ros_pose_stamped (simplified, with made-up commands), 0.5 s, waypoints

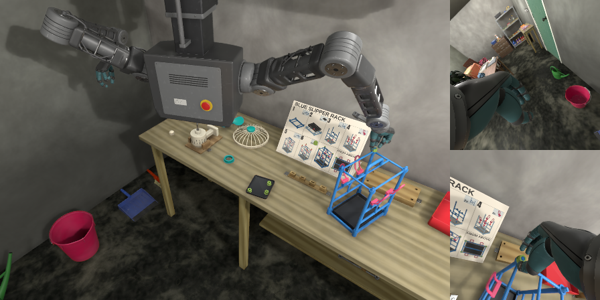R 131 -718 299, 0 0 -100, 79 -62 0, 24, tips 15 27 124, 24 66 125, 6 66 125, -10 40 66. L 113 522 453, 0 1 -100, 95 -30 -1, 26, tips 15 -26 124, 24 -68 126, 6 -67 125, -10 -40 66. Base. Camera -968 -420 1078, 74 25 -63, 29 -96 -3
right_pose: {position: {x: 0.1312, y: -0.7180, z: 0.2986}, orientation: {x: -0.899, y: -0.437, z: 0.001, w: 0.000}}
right_gripper: {position: 0.0237}
right_thumb: {thumb_x: 0.0146, thumb_y: 0.0274, thumb_z: 0.1242}
right_index: {index_x: 0.0239, index_y: 0.0659, index_z: 0.1253}
right_middle: {middle_x: 0.0063, middle_y: 0.0663, middle_z: 0.1253}
right_ring: {ring_x: -0.0099, ring_y: 0.0401, ring_z: 0.0663}
left_pose: {position: {x: 0.1127, y: 0.5224, z: 0.4531}, orientation: {x: -0.806, y: -0.592, z: -0.001, w: 0.005}}
left_gripper: {position: 0.0264}
left_thumb: {thumb_x: 0.0150, thumb_y: -0.0259, thumb_z: 0.1244}
left_index: {index_x: 0.0242, index_y: -0.0675, index_z: 0.1256}
left_middle: {middle_x: 0.0063, middle_y: -0.0672, middle_z: 0.1252}
left_ring: {ring_x: -0.0100, ring_y: -0.0402, ring_z: 0.0657}
base: {forward: 0.0000, left: 0.0000, turn_left: 0.000}

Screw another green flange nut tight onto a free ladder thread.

right_pose: {position: {x: 0.1315, y: -0.7185, z: 0.3008}, orientation: {x: -0.549, y: -0.836, z: 0.002, w: 0.004}}
right_thumb: {thumb_x: 0.0145, thumb_y: 0.0272, thumb_z: 0.1242}
right_index: {index_x: 0.0239, index_y: 0.0661, index_z: 0.1254}
right_middle: {middle_x: 0.0063, middle_y: 0.0658, middle_z: 0.1254}
right_ring: {ring_x: -0.0099, ring_y: 0.0402, ring_z: 0.0670}
left_pose: {position: {x: 0.1130, y: 0.5226, z: 0.4532}, orientation: {x: -0.806, y: -0.592, z: -0.001, w: 0.006}}
left_gripper: {position: 0.0268}
left_thumb: {thumb_x: 0.0151, thumb_y: -0.0251, thumb_z: 0.1245}
left_index: {index_x: 0.0243, index_y: -0.0684, index_z: 0.1258}
left_middle: {middle_x: 0.0063, middle_y: -0.0681, middle_z: 0.1255}
left_ring: {ring_x: -0.0100, ring_y: -0.0406, ring_z: 0.0654}
